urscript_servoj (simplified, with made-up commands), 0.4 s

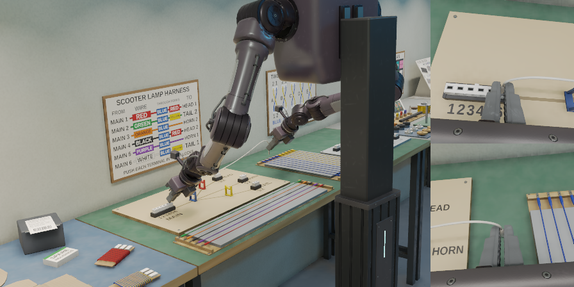R joints -5 34 -18 89 -11 -28 38, 540 -280 895, 70 9 -71, 13 -99 0, 4. L joints -10 32 -31 87 15 -29 41, 480 271 838, 71 9 -70, 12 -99 0, 4. Torso joints 918. Base. Camera -939 1242 1442, 75 -62 -24, -65 -76 -5
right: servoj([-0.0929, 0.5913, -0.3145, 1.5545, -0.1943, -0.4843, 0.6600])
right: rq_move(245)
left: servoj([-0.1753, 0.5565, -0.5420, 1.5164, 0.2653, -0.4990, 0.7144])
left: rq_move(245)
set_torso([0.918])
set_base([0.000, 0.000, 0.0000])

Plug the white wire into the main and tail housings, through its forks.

right: servoj([-0.0989, 0.5942, -0.3126, 1.5618, -0.1926, -0.4848, 0.6612])
right: rq_move(254)
left: servoj([-0.1800, 0.5620, -0.5369, 1.5311, 0.2574, -0.5144, 0.7157])
left: rq_move(254)
set_base([0.000, 0.000, 0.0001])
